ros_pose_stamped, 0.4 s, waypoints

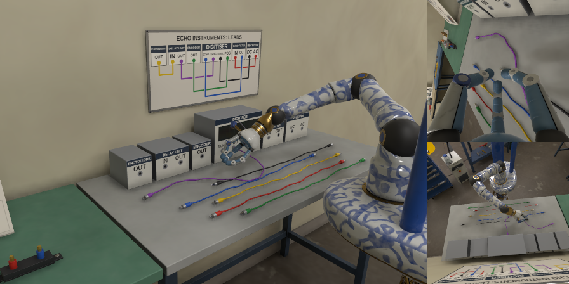R 571 196 948, 21 78 -59, -14 -57 -81, 15, tips 0 -16 147, 13 8 147, -13 7 146. Base. Camera -330 1025 1435, 72 -61 -33, -64 -77 2
pose: {position: {x: 0.5709, y: 0.1959, z: 0.9478}, orientation: {x: -0.884, y: 0.110, z: -0.061, w: 0.450}}
gripper: {position: 0.0153}
thumb: {thumb_x: 0.0000, thumb_y: -0.0165, thumb_z: 0.1466}
index: {index_x: 0.0132, index_y: 0.0076, index_z: 0.1466}
middle: {middle_x: -0.0133, middle_y: 0.0075, middle_z: 0.1464}
base: {forward: 0.0000, left: 0.0000, turn_left: 0.000}

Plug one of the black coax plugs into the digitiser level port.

pose: {position: {x: 0.5616, y: 0.1976, z: 0.8997}, orientation: {x: -0.889, y: 0.060, z: -0.035, w: 0.453}}
gripper: {position: 0.0294}
thumb: {thumb_x: 0.0000, thumb_y: -0.0225, thumb_z: 0.1462}
index: {index_x: 0.0195, index_y: 0.0112, index_z: 0.1463}
middle: {middle_x: -0.0196, middle_y: 0.0113, middle_z: 0.1461}
